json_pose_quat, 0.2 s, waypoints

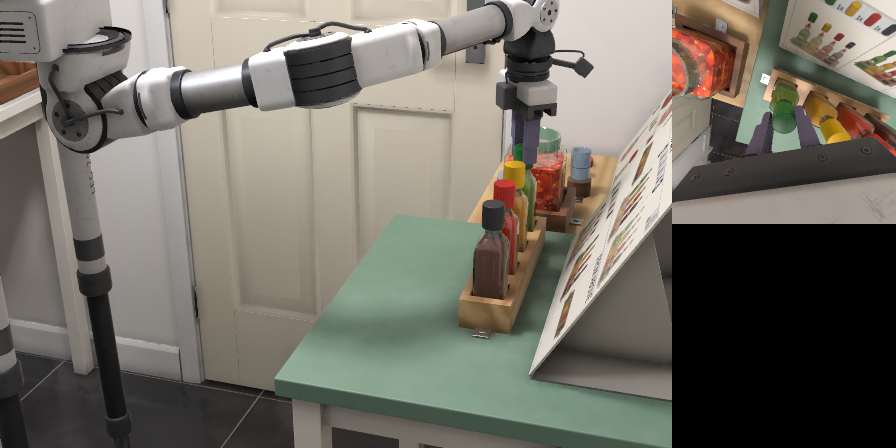R 846 221 168, 0 0 -100, 46 -89 0, 30. Base. Camera 892 -1272 712, -21 89 -41, 98 22 -3
{"arm": {"position": [0.846, 0.221, 0.168], "rotation": [0.001, -0.972, -0.236, -0.002], "gripper": 0.030}, "base": [0.000, 0.000, 0.000]}

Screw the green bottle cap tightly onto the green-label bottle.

{"arm": {"rotation": [0.000, -1.000, -0.011, -0.002], "gripper": 0.000}}
